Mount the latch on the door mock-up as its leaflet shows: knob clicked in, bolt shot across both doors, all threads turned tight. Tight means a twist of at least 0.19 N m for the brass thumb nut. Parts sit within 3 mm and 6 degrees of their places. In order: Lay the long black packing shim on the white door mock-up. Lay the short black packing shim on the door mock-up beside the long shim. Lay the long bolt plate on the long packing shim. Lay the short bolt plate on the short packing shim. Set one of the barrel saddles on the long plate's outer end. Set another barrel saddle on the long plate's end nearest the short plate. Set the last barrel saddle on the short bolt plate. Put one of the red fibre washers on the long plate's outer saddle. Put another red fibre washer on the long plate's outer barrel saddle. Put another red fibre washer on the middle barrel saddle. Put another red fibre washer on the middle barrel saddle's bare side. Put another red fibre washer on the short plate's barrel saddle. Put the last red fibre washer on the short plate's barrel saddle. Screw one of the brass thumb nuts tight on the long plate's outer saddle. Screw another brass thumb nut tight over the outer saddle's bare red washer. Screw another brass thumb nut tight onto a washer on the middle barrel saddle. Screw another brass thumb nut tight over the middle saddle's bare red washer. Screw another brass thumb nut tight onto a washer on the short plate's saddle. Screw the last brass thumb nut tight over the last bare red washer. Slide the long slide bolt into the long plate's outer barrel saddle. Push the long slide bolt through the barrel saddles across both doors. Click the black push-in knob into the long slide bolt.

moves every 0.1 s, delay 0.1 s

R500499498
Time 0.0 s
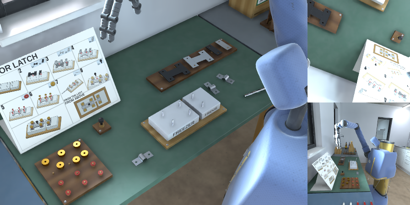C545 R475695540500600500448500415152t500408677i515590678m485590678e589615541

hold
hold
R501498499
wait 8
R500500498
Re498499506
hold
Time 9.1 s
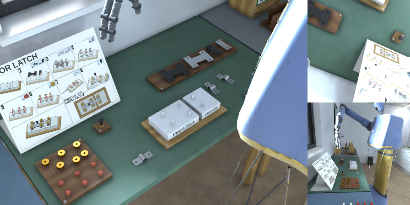C545 R475695540501600500448500415152t500408677i515590678m485590678e550545588

Re495497503
Re496498503
R500497498
Re498500502
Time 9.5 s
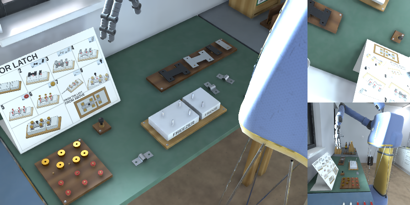C545 R475695540500600500448500415152t500408677i515590678m485590678e548543588

hold
hold
hold
hold
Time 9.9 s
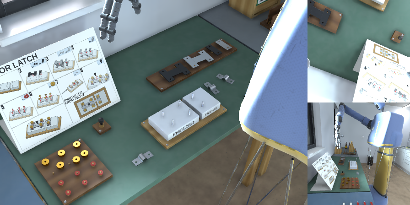C545 R475695540500600500448500415152t500408677i515590678m485590678e548543588

R501498499
R501498500 B499501500
R500499502 B498503500
R500499504 B497505500
R500498506 B495506500
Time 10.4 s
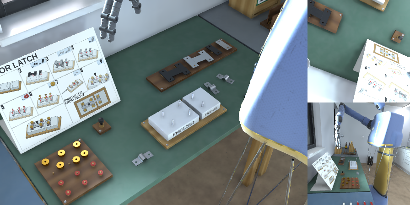C545 R475695541500600500448500415152t500408677i515590678m485590678e549543588

R499498509 B493508500
R499498511 B492510500
R499498512 B492512500
R499498513 B491512500
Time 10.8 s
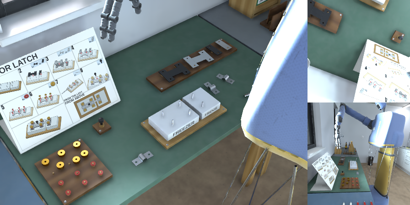C545 R475695541500600500448500415152t500408677i515590678m485590678e552544584

R499499513e505501504 B491512500
R500499513 B491512500
R499498514 B491512500
R499498513 B491511500
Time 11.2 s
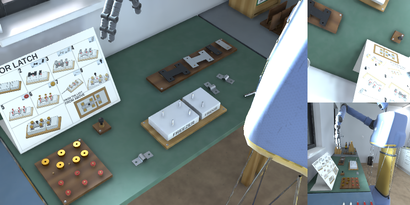C545 R475695541500600500448500415152t500408677i515590678m485590678e555544580

R499498511 B492510500
R500499508 B494509500
R500499506 B496507500
R499499504 B497505500
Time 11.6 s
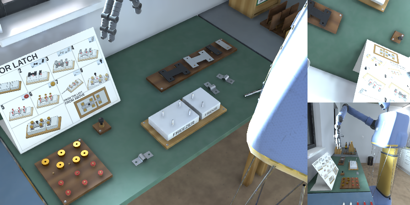C545 R476695540500600500448500415152t500408677i515590678m485590678e557544576

hold
hold
R502499499t500501500i500499500m500499500
R506503502500498500500t500509500i500491500m500491500e506513511
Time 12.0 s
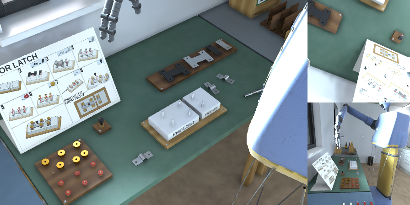C545 R475695540500600500448500415152t500408677i515590678m485590678e557544576

R512507505500497501500t500512500i500488500m500488500e514524520
R518512509500494501500t500511500i500489500m500489500e521533527
R522514511500491500500t500509499i500490499m500490499e525539530
R524516511500490500500t500507500i500489500m500489500e525543529
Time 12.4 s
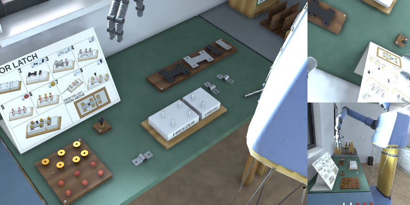C545 R482700544500600500456500410132t500422677i515576679m485576679e565556586

R523517511501489500500t500506500i500489500m500489500e525542526
R522517511501489500500t500506500i500489500m500489500e523536521
R522517511500488500500t500507500i500489500m500489500e525533519
R521517511500488500500t500507500i500489500m500489500e522527515
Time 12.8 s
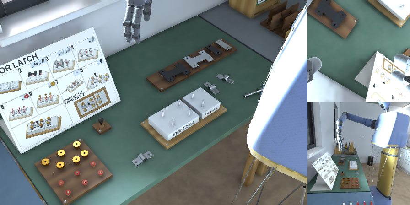C545 R491707550500600500471500404110t500430677i515563678m485563678e576571595

R521518511500489500500t500508500i500489500m500489500
R521518511501489500500t500508500i500488500m500488500
R521519510501489500500t500509499i500488497m500488497e519522510
R520520509500488500500t500509500i500488492m500488492e523528512
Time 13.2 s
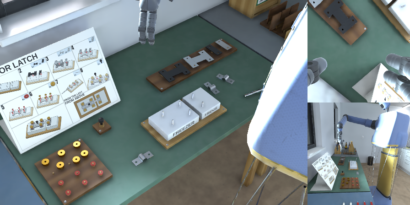C545 R500716555500600500488500401088t500439677i515549678m485549678e584578600

R520521510500488500500t500509500i500488486m500488486e523526511
R520521510500488500500t500509500i500488485m500488485e523528510
R519521509501489500500t500511495i500489489m500489489e522529509
R518522509501489500500t500512490i500496495m500496495
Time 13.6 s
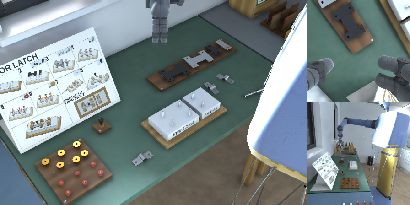C545 R508725560500600500505500400060t500450676i515533662m485533662e593590604

R517522509501489500500t500512485i500498498m500498498
R517523508500489500500t500512486i500497499m500497499
R516523507500488500500t500510491e516520504
R515525507500488500500t500506499i500498499m500498499e520527505
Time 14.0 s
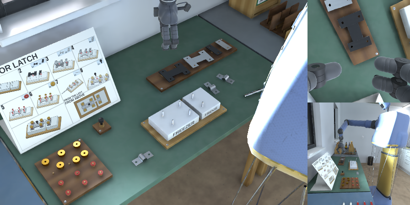C545 R515736564501600500522500403041t500466660i515530660m485530660e599597606

R513525507500489501500t500503503i500494498m500494498
R512526506500489501500t500497500i500499500m500499500
R511527505501489500500t500500498i500500501m500500501
R509528504501488500500t500502497
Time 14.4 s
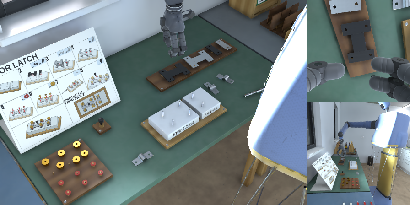C545 R521748567500600500538500408038t500467660i515527659m485527659e603605606

R507528503500488501500
R506527502500490501500
R505526501500491500500e503525499
R503521500501494500500
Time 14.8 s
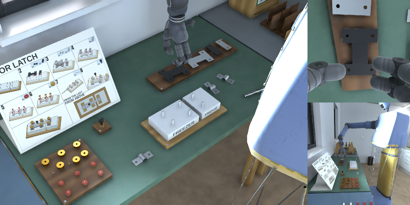C545 R523760568500600500552499415036t500470658i515528660m485528660e603612606

R502514499501496501500
R500506499
R500501498
hold
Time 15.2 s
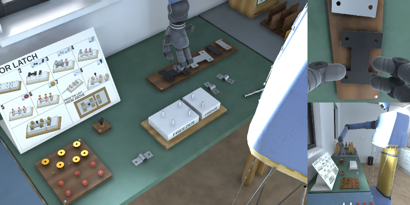C545 R523764568500600500555500417036t500470658i515528660m485528660e604616606

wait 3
R501498498
R501497497
R500497498
hold
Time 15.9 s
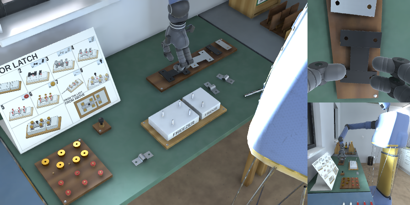C545 R523764568500600500555501417036t500470658i515528660m485528660e604616606

hold
hold
R501504498
R502509497
R502514497
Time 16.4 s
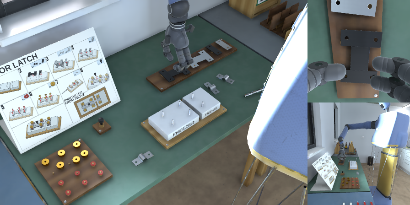C545 R524765568500600500555500417036t500470658i515528660m485528660e603617606

R501517498500501500500
R501517498
R500513499500500500500
R500508498
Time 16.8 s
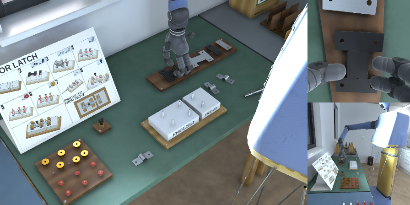C545 R524772568500600500555500416036t500470658i515528660m485528660e601621605

R501504498
hold
R500499499
Rt500505500i500496500m500496500
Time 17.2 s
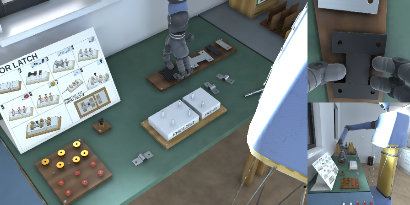C545 R524775567500600500555500416036t500470658i515528660m485528660e601622605

Ri500495500m500495500
Rt500505500i500495500m500495500
Rt500503500i500495500m500495500
Rt500501499i500498499m500498499
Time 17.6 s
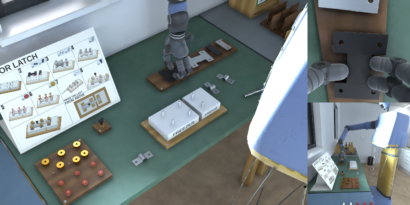C545 R524774567500600500555500417028t500473659i515524660m485524660e601622605

Rt500502498i500498499m500498499
Rt500505497i500496498m500496498
hold
Rt500506498
Rt500507497i500495498m500495498
hold
R500497499t500508496
R500491499
R500482497t500509496i500493498m500493498e504490502
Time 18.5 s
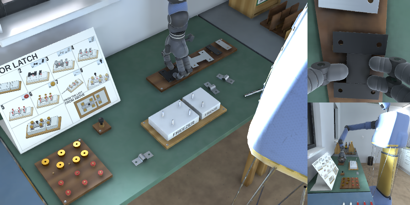C545 R524774568500600500555500416028t500473659i515524660m485524660e601621605

R501471492e506484503
R501463484e504484502
R499464470500499500500t500510495i500492497m500492497e497485501
R498470456
